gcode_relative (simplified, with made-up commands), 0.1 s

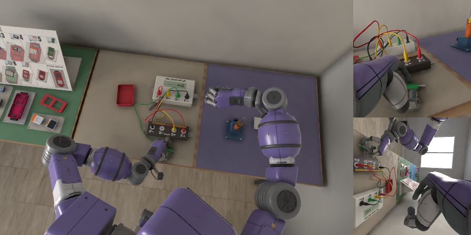R 644 64 286, 46 67 -59, -78 61 8, 10, tips 18 29 106, 17 65 108, 6 43 74, -10 40 66. L 427 136 0, 33 -37 -87, -92 -34 -20, 10, tips 18 -29 106, 18 -65 108, 7 -43 74, -10 -40 66. Base. Camera 247 15 1068, 29 15 -94, 46 -89 1

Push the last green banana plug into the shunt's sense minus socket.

T2 G91 G1 X0.0 Y0.0 Z0.0 A0.0 B0.0 C0.0 S2.8
T2 M100 (thumb) -0.1 -1.6 -0.3
T2 M100 (index) 0.0 1.0 0.0
